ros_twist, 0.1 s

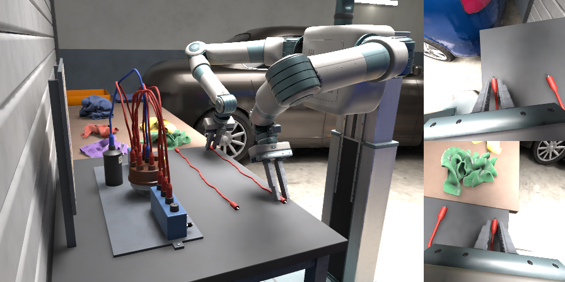R 394 -365 17, 1 -54 -84, -100 -1 0, 22. L 390 188 17, 0 54 -84, 100 1 0, 21. Base. Camera 964 982 471, -38 -88 -28, -92 39 2

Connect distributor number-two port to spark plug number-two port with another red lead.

right_twist: {linear: {x: 0.000, y: 0.000, z: 0.000}, angular: {x: 0.00, y: 0.00, z: 0.00}}
right_gripper: {position: 0.000}
left_twist: {linear: {x: 0.000, y: 0.000, z: 0.000}, angular: {x: 0.00, y: 0.00, z: 0.00}}
left_gripper: {position: 0.000}
cmd_vel: {linear: {x: 0.000, y: 0.000}, angular: {z: 0.00}}
